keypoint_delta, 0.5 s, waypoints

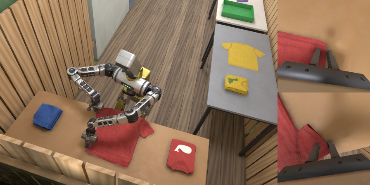R -238 1528 1005, 0 100 0, -94 0 35, 31. L -268 1525 683, -17 87 -47, -94 0 34, 24. Base. Camera 2322, 6 78 63, 100 -7 0

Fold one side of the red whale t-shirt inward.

R508503497482499507517499493 L506503497513501496488501505 B500500500
